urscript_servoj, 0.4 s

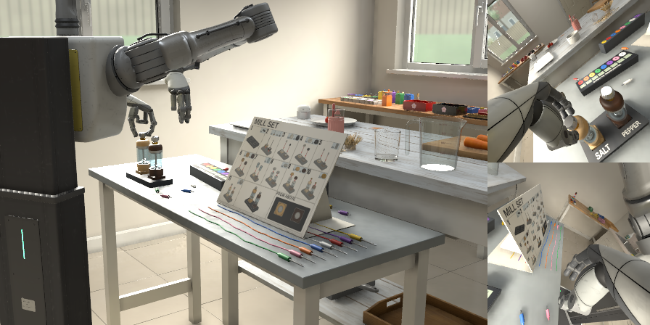R joints 98 55 -96 119 -58 97 39, 366 -180 263, 0 0 -100, -79 -62 0, 38, tips 14 23 134, 25 78 135, 7 78 135, -11 43 71. L joints 71 60 -85 136 39 -59 69, 527 86 171, -1 1 -100, -80 60 1, 31, tips 15 -27 134, 26 -74 135, 7 -75 135, -11 -44 71. Torso joints 724. Base. Camera -1281 -1116 529, 89 39 -22, 40 -92 0
servoj([1.7130, 0.9626, -1.6747, 2.0833, -1.0188, 1.7009, 0.6867]) # right
rq_move(161) # right
set_thumb([0.014, 0.023, 0.134]) # right
set_index([0.025, 0.078, 0.135]) # right
set_middle([0.007, 0.078, 0.135]) # right
set_ring([-0.011, 0.043, 0.071]) # right
servoj([1.2360, 1.0528, -1.4834, 2.3777, 0.6879, -1.0384, 1.1977]) # left
rq_move(178) # left
set_thumb([0.015, -0.027, 0.134]) # left
set_index([0.026, -0.074, 0.135]) # left
set_middle([0.007, -0.075, 0.135]) # left
set_ring([-0.011, -0.044, 0.071]) # left
set_torso([0.724])
set_base([0.000, 0.000, 0.0000])

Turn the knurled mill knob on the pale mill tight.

servoj([1.7134, 0.9610, -1.6750, 2.0838, -1.0187, 1.7004, 0.6887]) # right
set_ring([-0.011, 0.044, 0.071]) # right
servoj([1.1978, 0.9037, -1.4423, 2.4145, 0.5931, -1.5234, 1.7143]) # left
set_thumb([0.015, -0.027, 0.133]) # left
set_base([0.000, 0.000, 0.0004])
